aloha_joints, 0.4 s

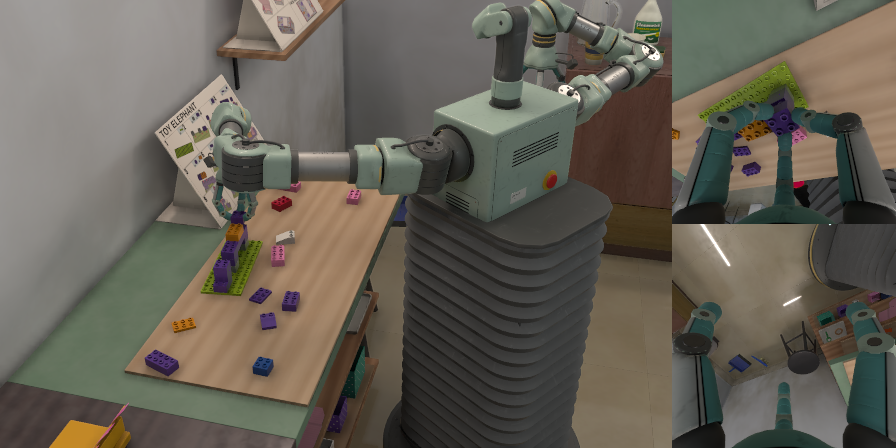R joints 121 90 -88 130 -133 154 91, 261 -428 239, 0 0 -100, 37 93 0, 142, tips 0 -82 147, 71 41 147, -71 41 147. L joints 103 64 -106 97 -120 108 -49, 467 425 107, -5 5 -100, 68 -73 -7, 26, tips 0 18 144, 21 -10 145, -20 -10 145. Torso joints 348. Base. Camera -963 1225 1056, 68 -52 -52, -62 -78 -3
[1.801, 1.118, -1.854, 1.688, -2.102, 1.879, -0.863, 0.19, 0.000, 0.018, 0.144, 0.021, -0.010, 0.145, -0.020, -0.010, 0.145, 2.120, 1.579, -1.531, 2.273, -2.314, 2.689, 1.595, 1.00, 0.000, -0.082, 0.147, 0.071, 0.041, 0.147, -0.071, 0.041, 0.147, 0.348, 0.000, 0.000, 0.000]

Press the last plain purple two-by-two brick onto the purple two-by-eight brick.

[1.789, 1.146, -1.842, 1.708, -2.098, 1.849, -0.854, 0.08, 0.000, 0.000, 0.135, -0.012, 0.004, 0.123, 0.013, 0.004, 0.124, 2.120, 1.580, -1.530, 2.273, -2.314, 2.690, 1.595, 1.00, 0.000, -0.082, 0.147, 0.071, 0.041, 0.147, -0.071, 0.041, 0.147, 0.348, 0.000, 0.000, 0.000]
